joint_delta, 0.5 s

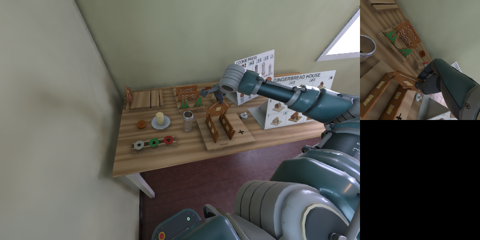R joints 109 88 -109 118 52 -76 42, 466 -438 192, -10 -32 -94, 97 -24 -2, 1, tips 14 37 125, 17 53 124, 4 53 125, -10 40 66, -21 39 59. Torso joints 741. Base. Head -26 49. Camera 122 -40 599, 59 -29 -75, -44 -90 0

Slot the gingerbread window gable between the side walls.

R476499488499477525521499t503522491i502486493m500494497r500500500l500500500
